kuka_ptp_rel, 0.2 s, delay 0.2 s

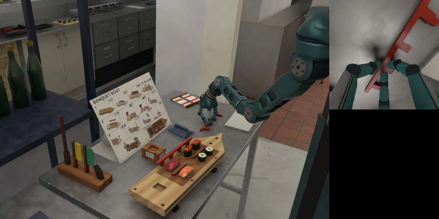R joints 67 31 73 20 -74 145, 305 -459 16, -7 4 -100, -84 54 8, 13, tips 0 -15 152, 13 7 153, -13 8 152. Torso joints 663. Base. Camera 607 962 831, -4 -89 -46, -100 4 2

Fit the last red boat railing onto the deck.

PTP_REL {A1 -2.28, A2 0.29, A3 3.63, A4 -2.21, A5 -4.71, A6 -2.11}
GRIP(0.0)
